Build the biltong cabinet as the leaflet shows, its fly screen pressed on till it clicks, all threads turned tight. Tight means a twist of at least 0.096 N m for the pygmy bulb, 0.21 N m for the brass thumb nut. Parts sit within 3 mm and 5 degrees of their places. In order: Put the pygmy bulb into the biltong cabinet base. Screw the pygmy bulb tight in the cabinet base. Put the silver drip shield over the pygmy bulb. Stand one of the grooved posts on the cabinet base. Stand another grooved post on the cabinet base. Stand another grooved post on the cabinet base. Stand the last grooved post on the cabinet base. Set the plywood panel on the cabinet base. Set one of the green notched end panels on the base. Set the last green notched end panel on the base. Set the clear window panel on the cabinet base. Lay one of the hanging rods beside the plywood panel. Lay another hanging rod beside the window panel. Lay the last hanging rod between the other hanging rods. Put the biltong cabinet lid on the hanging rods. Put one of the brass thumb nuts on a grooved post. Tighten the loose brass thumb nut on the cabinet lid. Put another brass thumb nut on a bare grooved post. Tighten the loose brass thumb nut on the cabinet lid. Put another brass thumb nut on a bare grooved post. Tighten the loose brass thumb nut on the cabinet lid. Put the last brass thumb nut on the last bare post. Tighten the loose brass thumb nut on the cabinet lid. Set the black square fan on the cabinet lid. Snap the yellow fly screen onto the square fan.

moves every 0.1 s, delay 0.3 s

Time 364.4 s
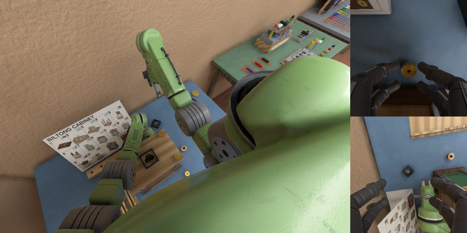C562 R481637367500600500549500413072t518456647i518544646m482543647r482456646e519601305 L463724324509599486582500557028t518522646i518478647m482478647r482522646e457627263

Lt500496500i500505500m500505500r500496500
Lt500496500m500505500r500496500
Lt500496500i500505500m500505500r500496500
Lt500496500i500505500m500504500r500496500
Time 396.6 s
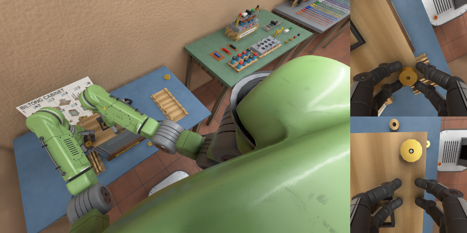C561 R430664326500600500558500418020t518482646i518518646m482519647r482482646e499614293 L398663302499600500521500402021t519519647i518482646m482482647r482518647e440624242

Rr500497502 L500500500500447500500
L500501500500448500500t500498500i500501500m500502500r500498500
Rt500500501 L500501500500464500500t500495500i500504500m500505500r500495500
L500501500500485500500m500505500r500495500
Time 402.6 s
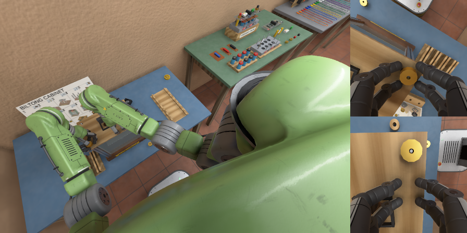C561 R430663326499600500558500418020t518482646i518518646m482518647r482481647e499613293 L398663302500600500464499407021t519518647i518482647m482482647r482518647e441621241

L500500500500446500500
L500500500501447500500e500500500
Rm500497500 L500500500501447500500
L501500500500447500500e500502500
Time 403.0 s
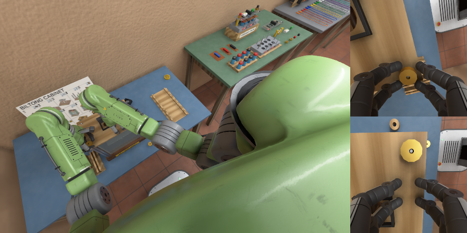C561 R430664326499600500558500419020t518482646i518518647m482518647r482482647e499614294 L398663302499600500541500409021t519518647i518482647m482482647r482518647e441624242

L500500500500448500500t500497500i500502500m500502500r500498500
L500501500500464500500t500494500i500505500m500505500r500495500
L500501500t500494500i500505500m500505500r500495500
L500502500500497500500t500494500i500505500m500505500r500494500
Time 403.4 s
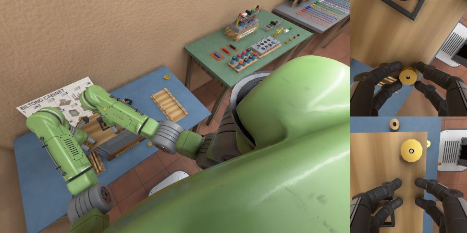C561 R430664326499600500558500418020t518482646i518518647m482518647r482482647e499614294 L398663302499600500593501463021t519518647i518482647m482482647r482518647e440625242

L500503500t500498499i500502499m500501499r500498499
L500503500t500494498i500508497m500508497r500492497
L500503499t500490496i500514494m500514494r500486494
Ri500506503 L500503499t500487494i500518492m500519492r500482492
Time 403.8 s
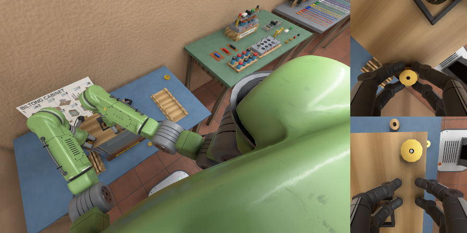C561 R430664326499600500558500418021t518482646i518518647m482518647r482482647e499614293 L398664302500600500599500486008t519511647i518487647m482487647r482513647e440626243

Lt500489495i500517493m500516493r500485493
L500502500m500515493r500486493
Lm500513494r500487494
L501501500500502500500t499496499i500508497m500506498r500493498
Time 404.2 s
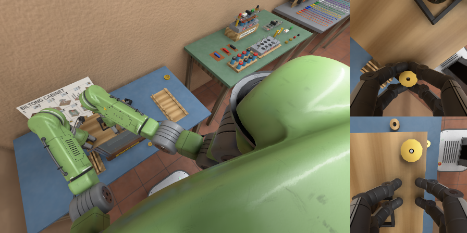C561 R430664326499600500558500418021t518482646i518518647m482518647r482482647e499614293 L398664302499600500599501486000t519506644i518492645m482494644r482506644e440627242

L501501500500518500500t499498499i500506497m500505498r500494498
Rr500499500 L501502500500539500500i500505498m500504499r500495499
Rm500499500r500499500 L501502500499551500500t499503501i500499501m500497501r500502501
Rr500499500 L501502500499554500500
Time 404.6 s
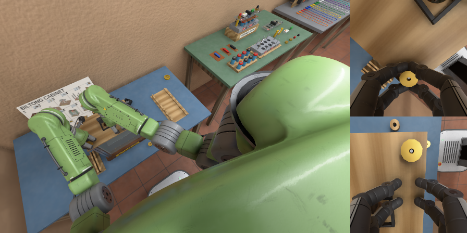C561 R430664326500600500558500418021t518482647i518518647m482517647r482482647e499614294 L398664302499600500598501482000t519505645i518493645m482495644r482506645e440627243

Rr500501500 L501502500499554499500t499501501i500501500m500500501r500499500
Rm500501500 L501503500499554499500t499499500i500503499m500502500r500497499e502490497
L501503499499554500500i500504499
Rt501500500 L501502499499555500500t499500500i500502499m500501499r500498499
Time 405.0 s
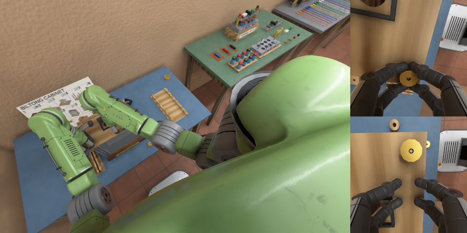C561 R430664326500600500558500418020t518482647i518518647m482516646r482481646e498614294 L398664302499600500562501422000t519507645i518492646m482493645r482508645e441624242

Rm500501500 L501503500499555500500t499501501i500502500m500499500r500499500
Ri500506502 L501503500500555500500i500501500
L501502499500554500500t499502500r500500501
Rm500501500 L500503499499555500500t499502501m500498501
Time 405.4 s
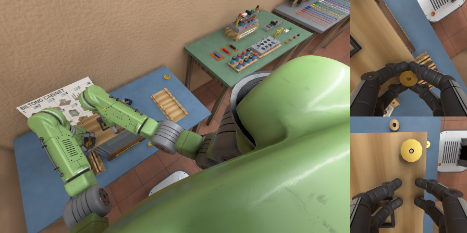C561 R430664326500600500558500418021t518482646i518518647m482517646r482482646e498614294 L398664302499600500489500401000t519506645i518492645m482494645r482508645e441620241

Rm500502501r500500501 L500503499499554500500i500500501
Ri500505503 L501503499499555500500e502489498
Rt500500501 L501503499499555500500r500501500
L500503499500554500500
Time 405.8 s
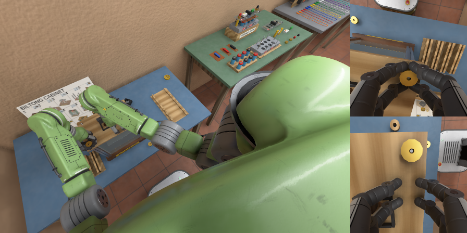C561 R430664326500600500558500418021t519482646i518519646m482517646r482482646e498614294 L398664302499600500422500438000t519507646i518491646m482493645r482508646e442617240

L500503500500554500500
Rt499499500 L500503499499555500500t499502500
L500503500499555500500
Rm500502501 L500503500500555500500
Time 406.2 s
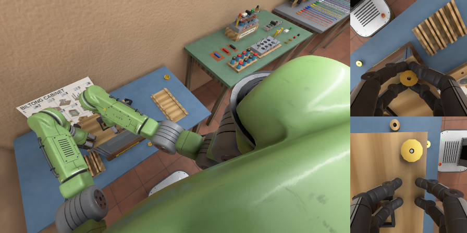C561 R430664326500600500558500418020t519482647i518519647m482518646r482482647e498614294 L398664302500600500401500510000t519507646i518491646m482493646r482509646e442613240

L500503500500555500500
L500503500500555500500i500501500r500499500e501499499
L500503500500554500500t500499500i500502500m500501500r500498500e501502499
L500503500500553500500i500502499
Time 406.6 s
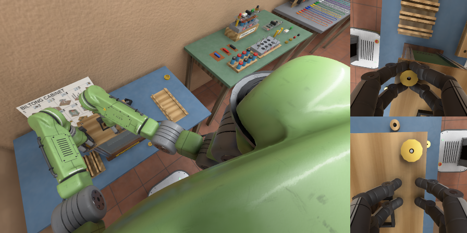C561 R430664326500600500558501418021t518482647i518518647m482517646r482482647e498614294 L398664302500600500437500578001t519508646i518491646m482493646r482509646e442610240

Rm500503501e503503499 L500502500500537500500t500501500i500500499m500499500r500500499e500501499
L501500500500517500500t499506500i500495500m500494500r500505500
Ri500505503 L500498500t499510501i500492501m500490501r500509501
Rt501500500r500499501 L500497500500499500500t499510501i500491501m500489501r500509501
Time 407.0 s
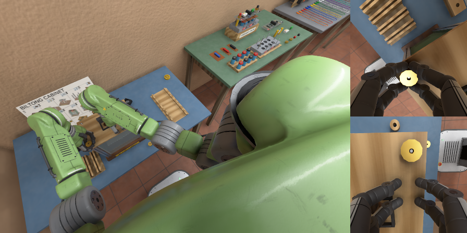C561 R430663326500600500558500418021t518482647i518518647m482517646r482482647e498614294 L398664302499600500507500600000t519507646i518491646m482493646r482508646e442608240

L500497500500482500500t500507501m500491501
Ri500504502m500503501 L501499500500462500500t500502500m500496500
L501500500500450500500i500499500m500499500
L500500500500447500500m500501500
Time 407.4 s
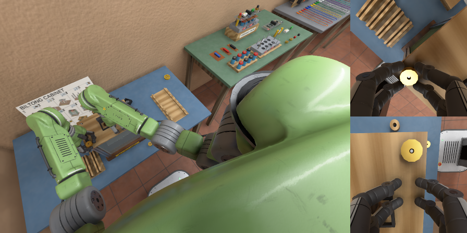C561 R430663326500600500558500418021t518482647i518519647m482518647r482482647e499613293 L398663302499600500511500599018t518517646i518484647m482484646r482517646e443608239

L500500500500447500500
Rt499500500 L500500500500447500500
L501500500501447500500
L500500500500447500500
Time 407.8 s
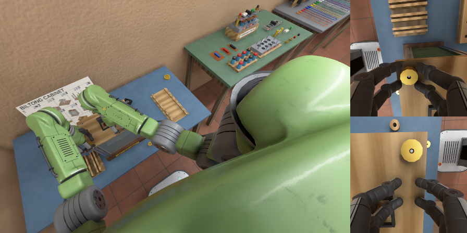C561 R430663326500600500558500418021t519482647i518519647m482518647r482482647e499613293 L398663302499600500442500582021t518518646i518482647m482481646r482518646e442612240

Ri500503502m500503501 L500500500500446500500
L500500500500447500500
L501500500500447500500
Rr500498500 L501500500501447500500
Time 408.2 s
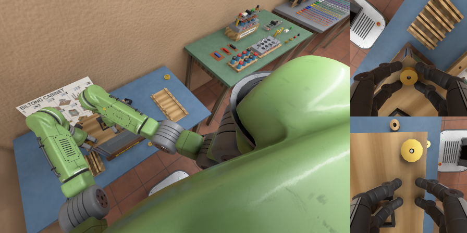C561 R430663326500600500558500418021t518482647i518519647m482518647r482482647e499613293 L398662302499600500402499517021t518518646i518482647m482482646r482518646e442616240

L500500500501446500500
Rt501500500 L500500500500446500500
Rm500504501r500498501 L500500500500447500500
Rt501501500 L500500500500447500500e499503500
